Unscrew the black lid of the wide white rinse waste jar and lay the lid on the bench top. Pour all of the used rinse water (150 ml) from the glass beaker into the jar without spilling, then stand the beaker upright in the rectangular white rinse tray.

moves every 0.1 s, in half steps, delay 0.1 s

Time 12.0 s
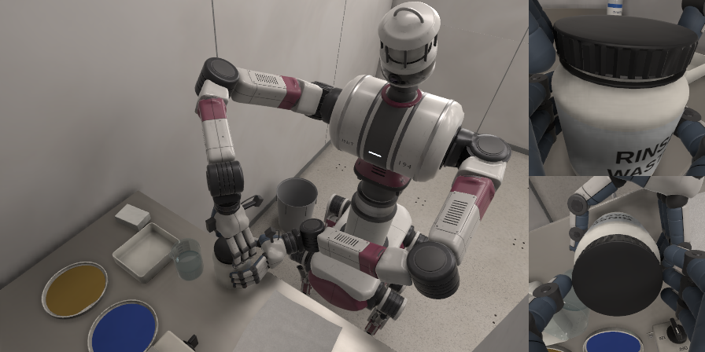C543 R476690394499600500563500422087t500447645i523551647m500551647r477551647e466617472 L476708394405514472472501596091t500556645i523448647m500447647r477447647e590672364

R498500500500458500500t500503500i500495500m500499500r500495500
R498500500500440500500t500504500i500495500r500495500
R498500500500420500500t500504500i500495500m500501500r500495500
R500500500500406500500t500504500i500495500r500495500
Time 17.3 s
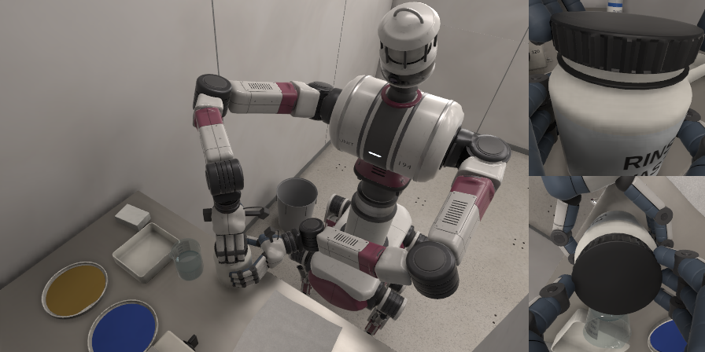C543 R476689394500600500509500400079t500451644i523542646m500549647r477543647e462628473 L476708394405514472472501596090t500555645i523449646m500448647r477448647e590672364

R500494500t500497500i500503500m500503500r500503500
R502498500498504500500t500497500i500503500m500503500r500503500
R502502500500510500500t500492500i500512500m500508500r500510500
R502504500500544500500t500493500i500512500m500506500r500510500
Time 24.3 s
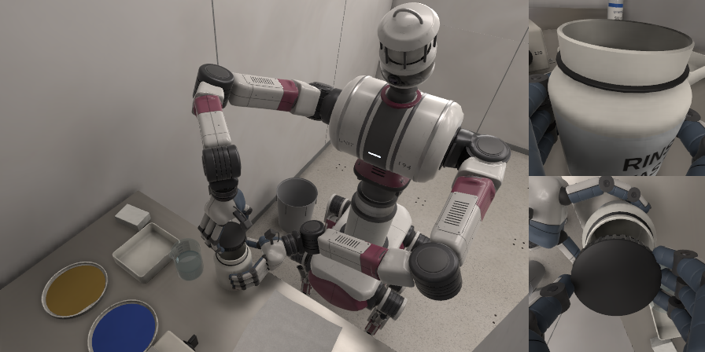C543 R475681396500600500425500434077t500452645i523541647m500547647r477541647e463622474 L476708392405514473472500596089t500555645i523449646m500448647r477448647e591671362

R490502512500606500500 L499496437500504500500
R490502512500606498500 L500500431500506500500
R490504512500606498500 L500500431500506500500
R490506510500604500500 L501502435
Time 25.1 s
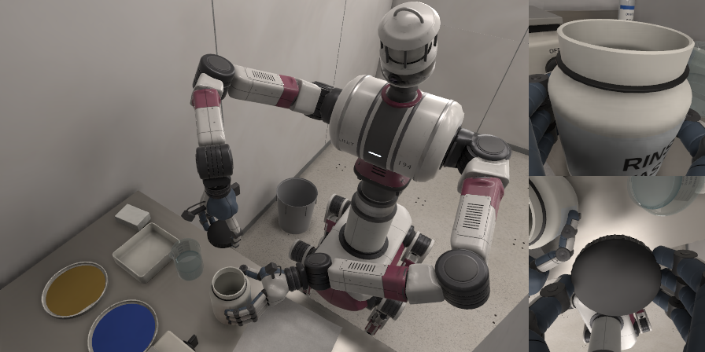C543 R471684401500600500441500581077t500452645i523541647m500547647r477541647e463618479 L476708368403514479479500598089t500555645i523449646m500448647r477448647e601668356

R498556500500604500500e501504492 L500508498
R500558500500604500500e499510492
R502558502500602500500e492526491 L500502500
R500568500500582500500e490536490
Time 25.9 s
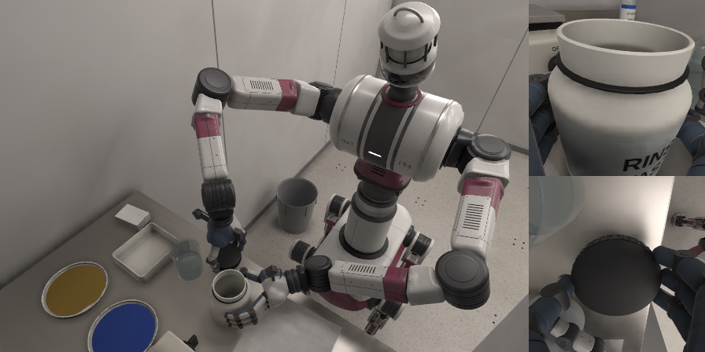C543 R471712401500600500550500586077t500452645i523541647m500547647r477541647e462626476 L476709367403514479478500598089t500555645i523449646m500448647r477448647e602669356

R500536500
R500520500
R498512500
hold
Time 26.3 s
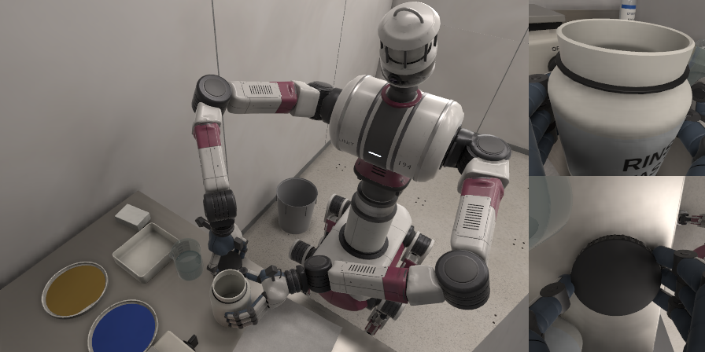C543 R471719401500600500553500585077t500452645i523541647m500547647r477541647e461630474 L476709367403514479478500598089t500555645i523449646m500448647r477448647e602669356

hold
Rt500528496i500484498m500484499r500485498 Lt500473499i500515501m500516501r500514500
Rt500510500i500494500m500495500r500495500 Lt500491500i500505500m500505500r500505500
Rt500499500i500501500m500501500r500501500 Lt500501500i500499500m500499500r500499500
R500502500500498500500t500498500i500502500m500502500r500502500 Lt500502500i500498500m500498500r500498500
Rt500497500i500503500m500503500r500503500 Lt500503500i500497500m500497500r500497500
R500500500t500497500i500504500m500504500r500504500 L502500502t500504500i500496500m500496500r500496500
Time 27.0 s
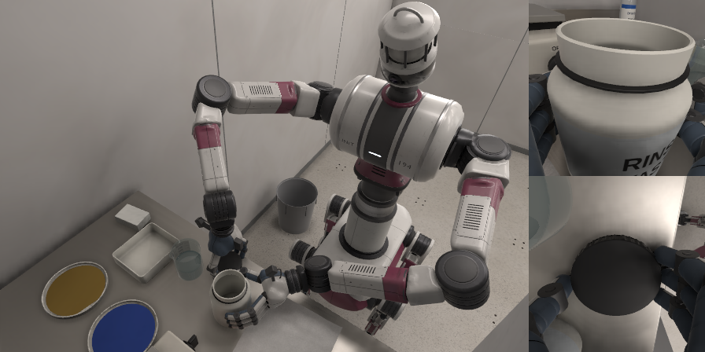C543 R471719401500600501552499585081t500449645i523542647m500548646r477543647e461630474 L476709367403514479478500598094t500558645i523447646m500446647r477446647e601669356

R500484500t500494500i500512500m500506500r500512500 L511496504t500511500i500489500m500489500r500489500
R500464500498500502500t500496500i500512500m500503500r500512500 L525492506t500512500i500487500m500487500r500487500
R498444502499496508500t500499500i500507500r500507500e506464511 L546484510t500509500i500489500
R497432507500488514500i500501500r500501500 L563478513t500505500
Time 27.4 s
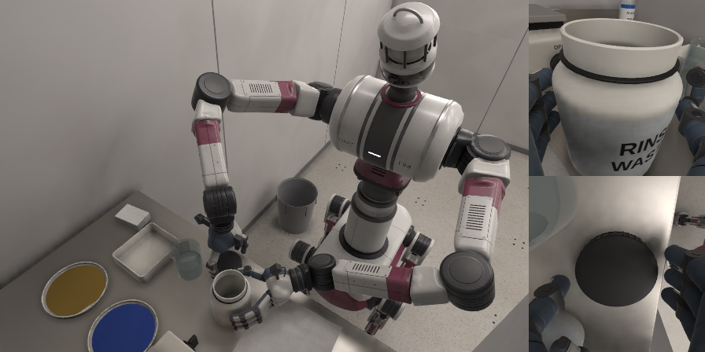C543 R471714401499600500552501585091t500444645i523553647m500553647r477553647e461629475 L480708368403514479478500598116t500568645i523435647m500434647r477434647e603668355

R496438511502474526500e506466513 L572476518501496496500t500502500
R494452515503464538500e506472511 L571474524503492491500
R491464518504458546500e505482505 L569472533507484485500
R489470518503456550500e501490508 L570468541511478480500
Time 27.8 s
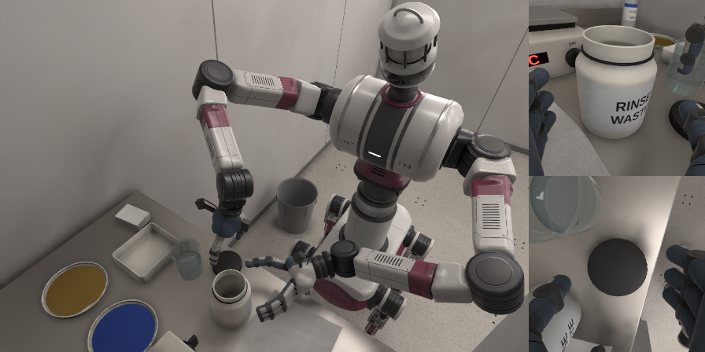C543 R469702404477597499532509594090t500446645i523553647m500553647r477553647e463621477 L495703372405519475474500597122t500571645i523431646m500431647r477431647e613662350

R489476518503452550500e498498511 L569470547514472473500
R489480516503450550500e494502515 L567470549515470469500
R488484512500450549500 L565470550515470467500
R490488510500448547500e492506522 L563472546513470469500
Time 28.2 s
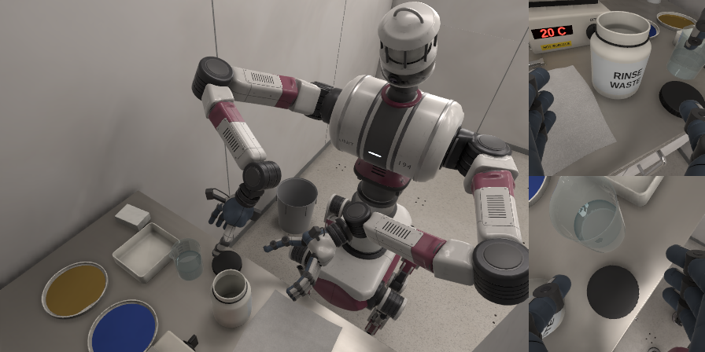C543 R466697407446583486492512599090t500446645i523553647m500553647r477553647e462620480 L510696382417539460455497589122t500571645i523431646m500431647r477431647e611650349

R489492506502450544500e484520527 L549478534508478476500
R487494504501454540500 L530486521506486485500
R490494504499464531500 L514492510503492493500
R496496503499476520500 L503498506502496498500
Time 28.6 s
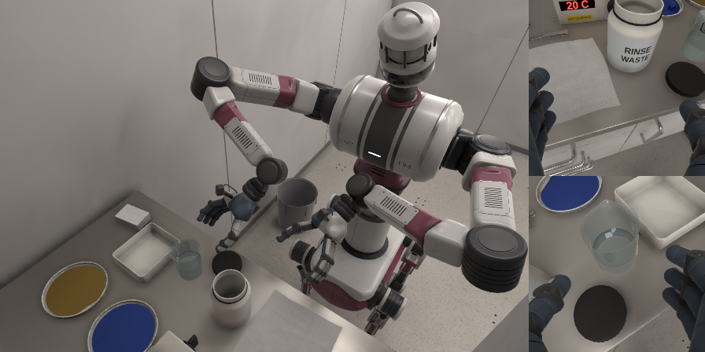C543 R463694408432564464456503590090t500446645i523553647m500553647r477553647e460622485 L520693388430553452443500582122t500571645i523431647m500431647r477431647e605643352

R498500500500488510500 L500500500
R498500498
hold
hold
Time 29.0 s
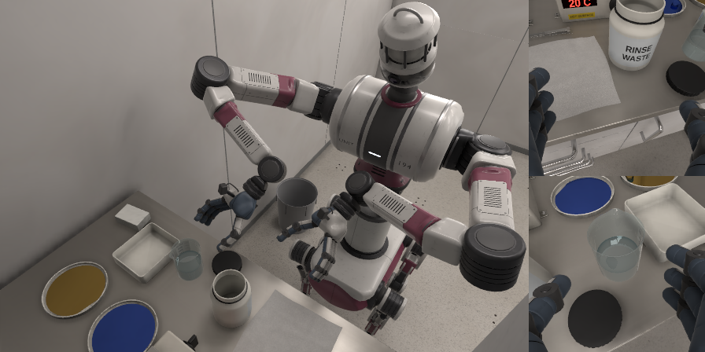C543 R463694408431559458448500586090t500446645i523553647m500553647r477553647e459623488 L520693388431554452442500582122t500571645i523431647m500431647r477431647e604643352

R493508497t500501500i500498500m500498500r500498500
R485518493t500504500i500499500r500499500
R473530484t500501500i500499500r500498500
R464538480500500498500t500505500i500498500m500498500
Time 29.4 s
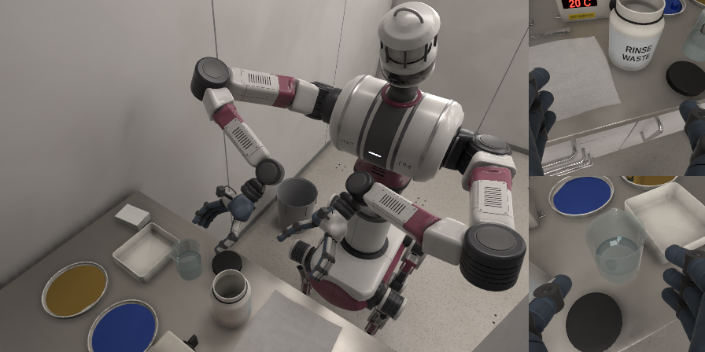C543 R460696407431559459449500586087t500447645i523552647m500552647r477552647e459624488 L520692388431554451442500582122t500571645i523431647m500431647r477431647e604643352

R462538478t500499500i500501500m500499500r500501500
R464532480i500499500r500500499
R468524479m500501500
R468520481r500499500
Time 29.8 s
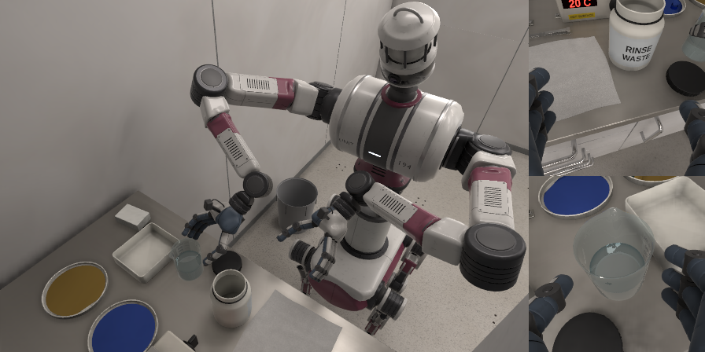C543 R453704402431560459449500586086t500448645i523552647m500551646r477552647e458628486 L520692388431554451442500582122t500571645i523431647m500431647r477431647e604643352

R471518483
R475516486
R482512489
R489508494
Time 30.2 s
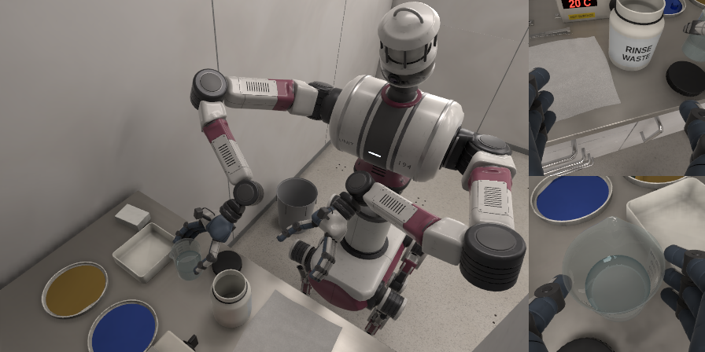C543 R447707399431560459449500586087t500447645i523551647m500552647r477551647e458631484 L520692388431554451442500582122t500571645i523431647m500431647r477431647e604643352

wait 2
R500500500
hold
Rt500504500i500496500m500496500r500496500
Rt500505500m500495500r500495500
Ri500496500m500495500
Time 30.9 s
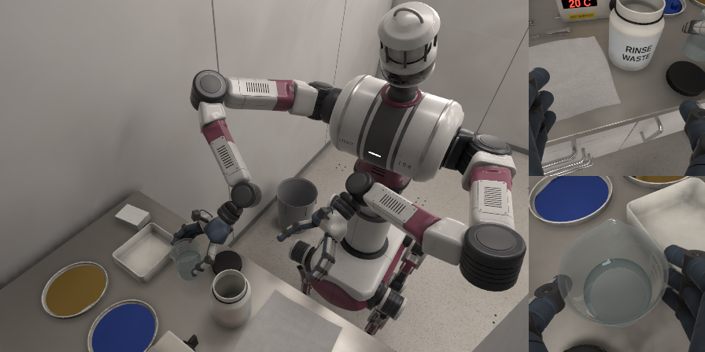C543 R446708398431560458449500586086t500447645i523551647m500551647r477551647e458632484 L520692388431554451442500582122t500571645i523431647m500431647r477431647e604643352

Rt500503500i500495500m500495500r500495500
Rt500502500m500495500r500495500
Rt500502500i500495500m500495500r500495500
Rt500503500i500495500m500495500r500495500
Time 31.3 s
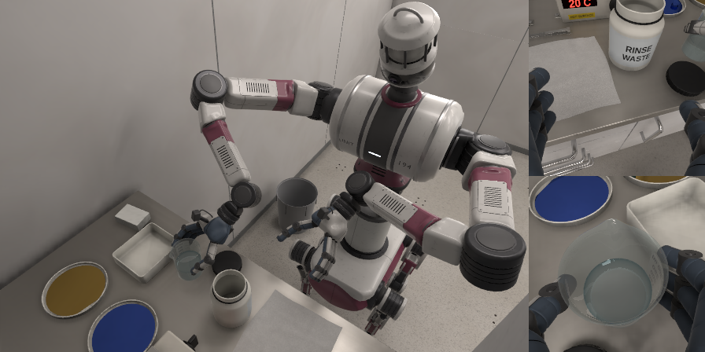C543 R446708398431560458449500586075t500452645i523545647m500544646r477544647e458632484 L520692388431554451442500582122t500571645i523431647m500431647r477431647e604643352

Rt500504500i500495500m500495500r500495500
Rt500499500i500495500m500501500r500500499
Ri500495500m500501500r500501500
Ri500495500
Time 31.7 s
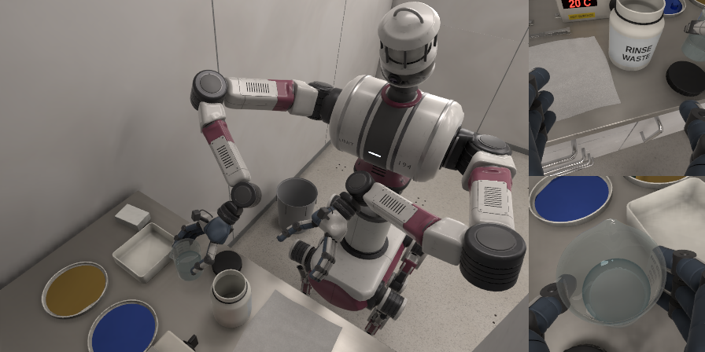C543 R446708398431560458449500586073t500452645i523540647m500542647r477542647e458632484 L520692388431554451442500582122t500571645i523431647m500431647r477431647e604643352

Rt500505500i500498500m500498500r500498500
Rt500515499i500495499m500493499r500493499
Rt500523497i500491498m500489499r500488499
R500498500t500524497i500488498m500488499r500488499
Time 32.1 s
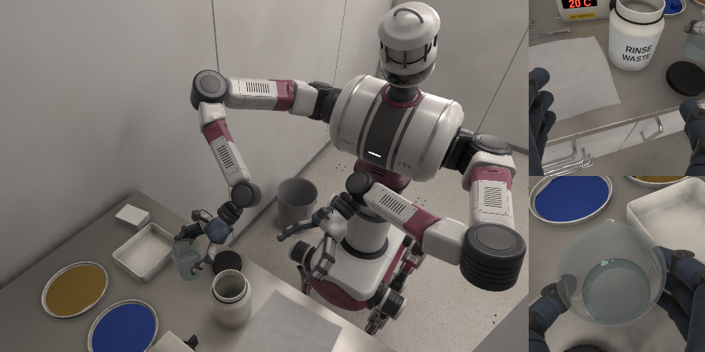C543 R446708398431560458449500586071t500453645i523538647m500542646r477541646e458632484 L520692388431554451442500582122t500571645i523431647m500431647r477431647e604643352

R500490500t500525497i500487498m500487499r500487499
R502476498500496500500t500524497
R503456495500492500500r500486499
R505440493500488500500
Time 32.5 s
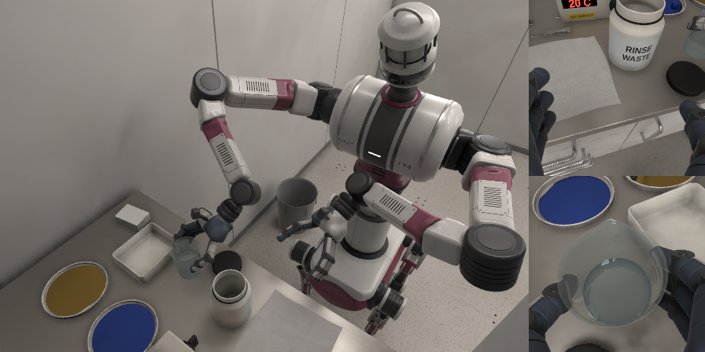C543 R446705398432560457447500585069t500454645i523538646m500542646r477541646e458630485 L520693388431554451442500582122t500571645i523431647m500431647r477431647e604643352

R506438489500480500500e504468534
R507444485500472500500e503472540
R511454480500462500500e500480549
R514462475500454502500e496502549
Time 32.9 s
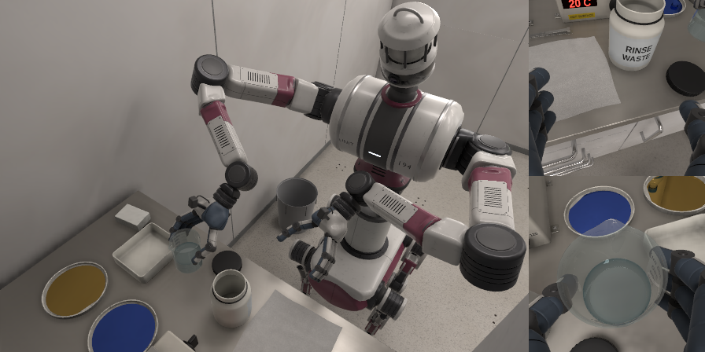C543 R447694396439560449436500577069t500454645i523538646m500542646r477541647e458624493 L520692388431554452442500582122t500571645i523431647m500431647r477431647e604643352

R516470473503450504500e494512548
R513478471505450505500e498504533
R511482472510450510500e499500520
R509484472513452514500e499502508
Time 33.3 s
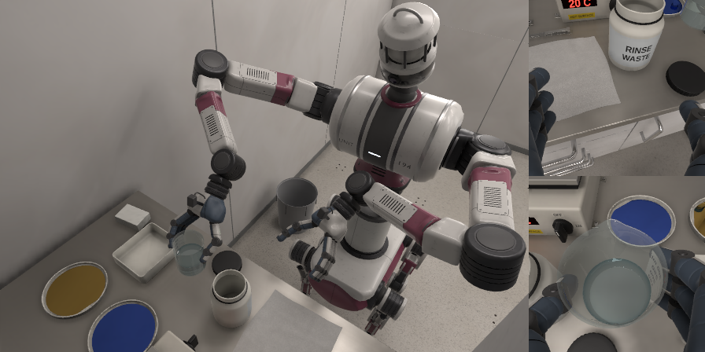C543 R451687389461561431411496546069t500454645i523538646m500542646r477541647e458624501 L520693388431554451442500582122t500571645i523431647m500431647r477431647e604643352

R510484474515454516500e502494498
R510488474518456519500e504486487
R509486472518456521500e504488479
R508488474518456519500e502496477
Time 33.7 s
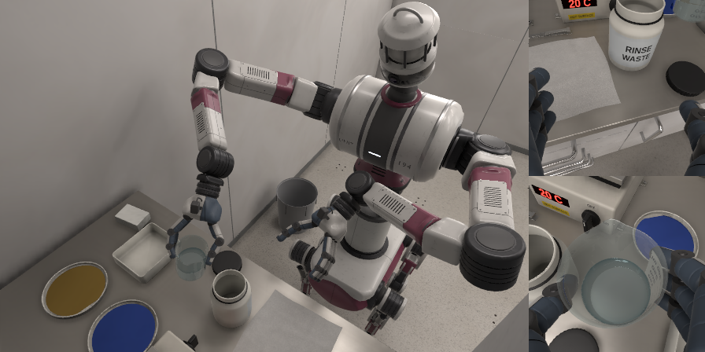C543 R453685383477566428403480513069t500454645i523538646m500542646r477541647e458623501 L520692388431554451442500582122t500571645i523431647m500431647r477431647e604643352

R508488474518454519500e504492475
R508488474518456519500
R510486476513460518500
R509490480513466516500
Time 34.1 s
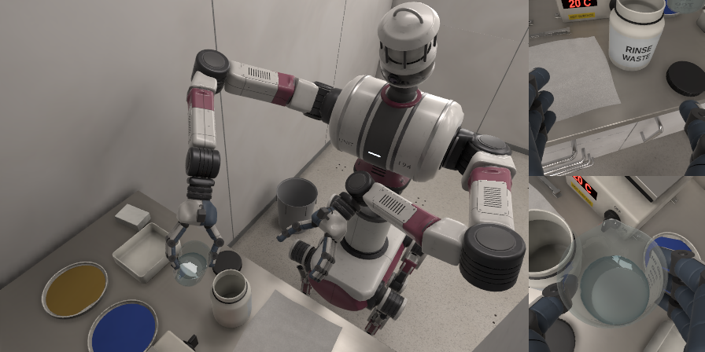C543 R455682377491573432408468478069t500454645i523538646m500542646r477541647e459621495 L520693388431554451442500582122t500571645i523431647m500431647r477431647e604643352

R504494487510474510500
R503496491505484507500
hold
R502496500500498502500
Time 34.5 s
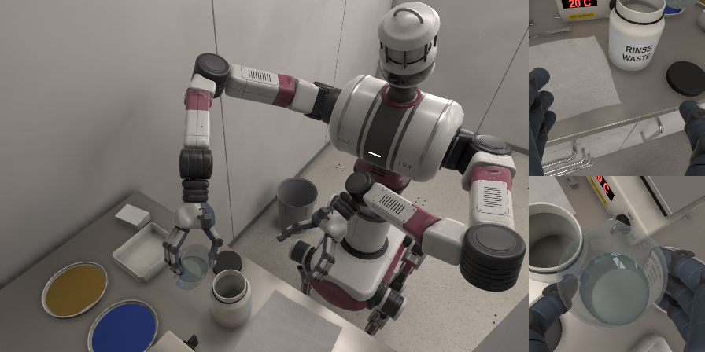C543 R456681374497576435415464462069t500454645i523538646m500542646r477541647e459622490 L520693388431554451442500582122t500571645i523431647m500431647r477431647e604643352

hold
hold
R502498498503496508500
R505496493505492515500
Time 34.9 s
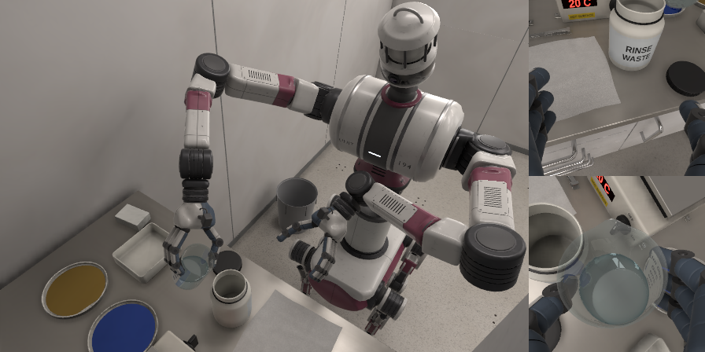C543 R456681374497576435415463461069t500454645i523538646m500542646r477541647e459622490 L520693388431554451442500582122t500571645i523431647m500431647r477431647e604643352

R510494488506488523500 L500500500
R514494485507486529500
R514494485508486533500e509490472
R516494487505486532500
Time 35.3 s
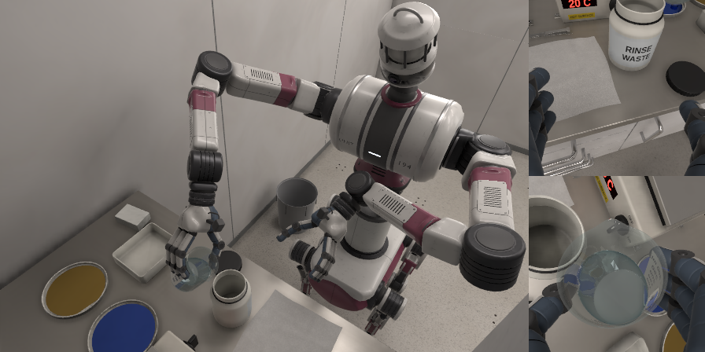C543 R458680372488578439428451451069t500454645i523538646m500542646r477541647e461618486 L520693388431554451442500582122t500571645i523431647m500431647r477431647e604643352

R512496490505488530500e505498483
R511494492502488526500e502504487
R509498494502490522500
R505500495501490520500
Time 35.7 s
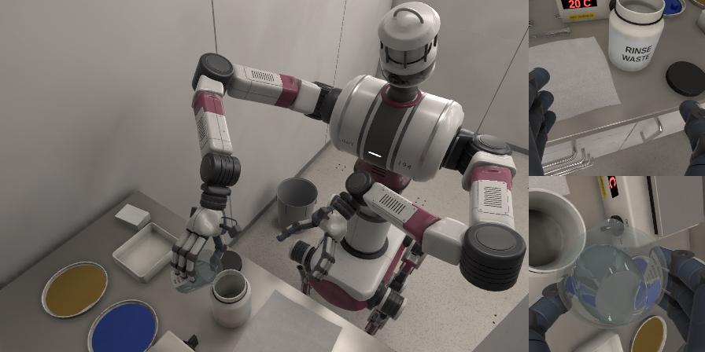C543 R460679369478576439444439444069t500454645i523538646m500542646r477541647e462618482 L520692388431554451442500582122t500571645i523431647m500431647r477431647e604643352

R503498495503492516500
R504496497502494514500
R504496499500496510500
R504498499500496510500
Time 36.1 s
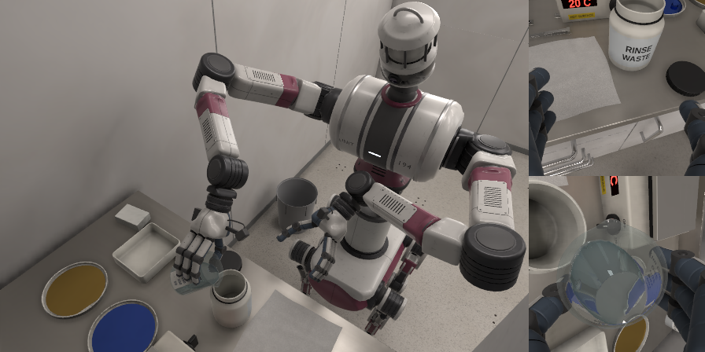C543 R461679368472574439455434440069t500454645i523538646m500542646r477541647e463617480 L520692388431554451442500582122t500571645i523431647m500431647r477431647e604643352

R504498497499496508500
R504496497499496508500e498506498
R502496500502496510500e494516499
R500498500502496510500
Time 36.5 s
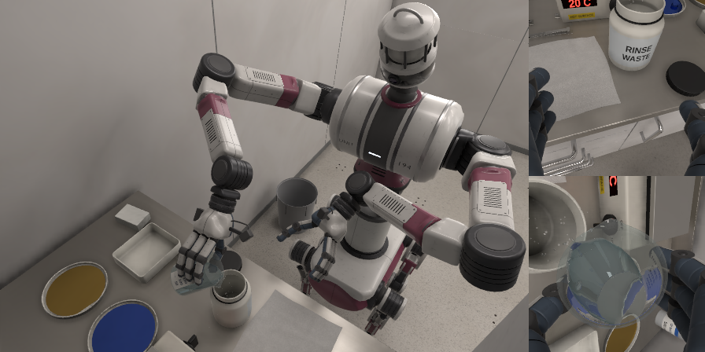C543 R462679368469572438461431439069t500454645i523538646m500542646r477541647e463617479 L520693388431554452442500582122t500571645i523431647m500431647r477431647e604643352

R502496498499496508500
R504498499499496508500
R504500497500496510500
R504500497500496510500
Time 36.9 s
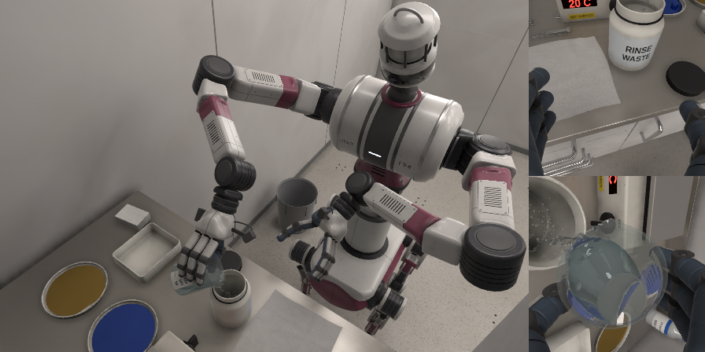C543 R462679368466570437467429438069t500454645i523538646m500542646r477541647e463619479 L520693388431554451442500582122t500571645i523431647m500431647r477431647e604643352

R504496499499496508500
R502496500499496508500
R502498498499496508500
R504498497500496510500
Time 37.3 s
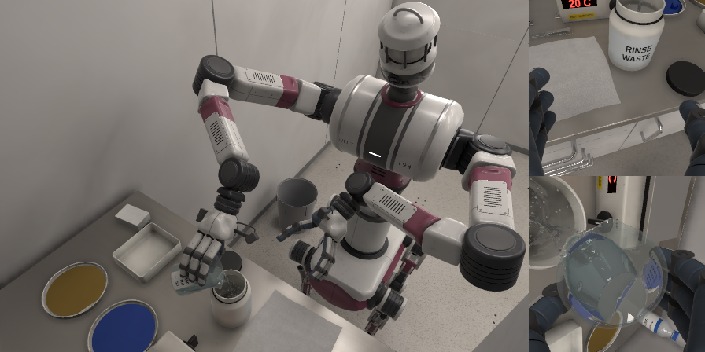C543 R462679367464568436474427437069t500454645i523538646m500542646r477541647e463618479 L520693388431554451442500582122t500571645i523431647m500431647r477431647e604643352

R504496499500496510500
R504496499499496508500
R504498499499496508500
R504498499500496510500
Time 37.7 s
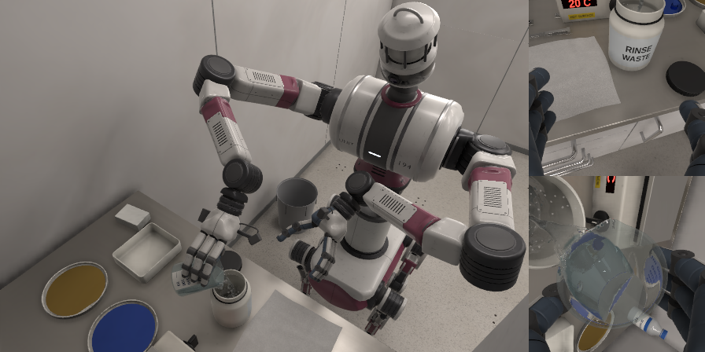C543 R463678367461565435481425437069t500454645i523538646m500542646r477541647e464618478 L520692388431554451442500582122t500571645i523431647m500431647r477431647e604643352

R502498500500496510500
R502496500499496508500
R504498499499496508500
R504498499499496508500
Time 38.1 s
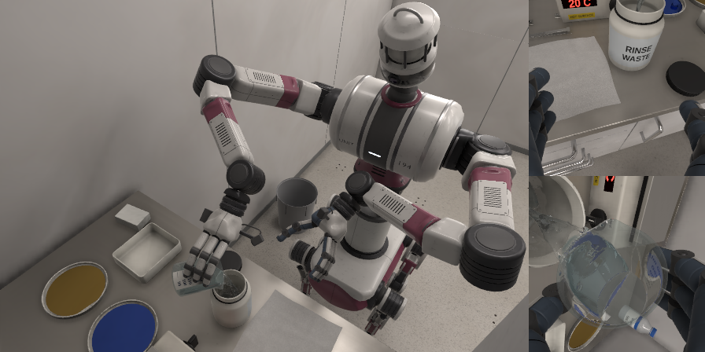C543 R463678366459562433488424436069t500454645i523538646m500542646r477541647e464618477 L520693388431554451442500582122t500571645i523431647m500431647r477431647e604643352

R504498497499496508500
R504496499499496508500
R504498499498496511500
R504498499498496511500
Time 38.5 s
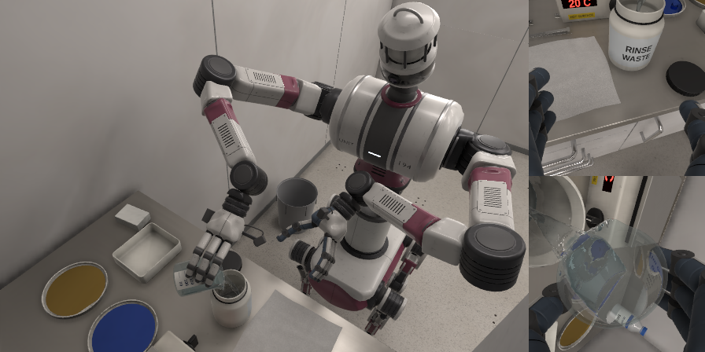C543 R464677366457559432495423436069t500454645i523538646m500542646r477541647e464617477 L520693388431554451442500582122t500571645i523431647m500431647r477431647e604643352

R504498499499496508500
R504498499499496508500
R504498499497496509500e498508498
R504498499497496509500e494514501
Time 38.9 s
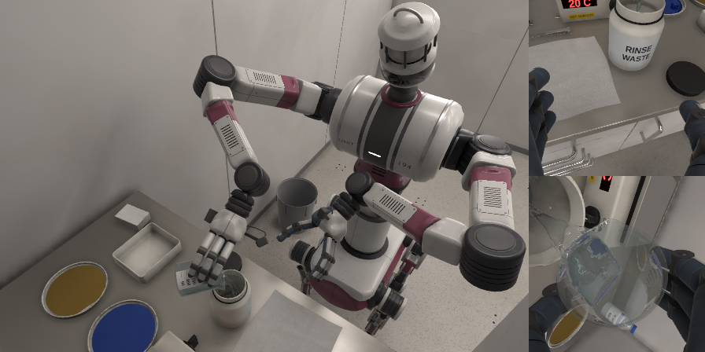C543 R465677366455556430502422437069t500454645i523538646m500542646r477541647e464617477 L520692388431554451442500582122t500571645i523431647m500431647r477431647e604643352

R504498499499496508500e492520501
R504498499500496510500
R504498499498496511500
R506498499496494511500
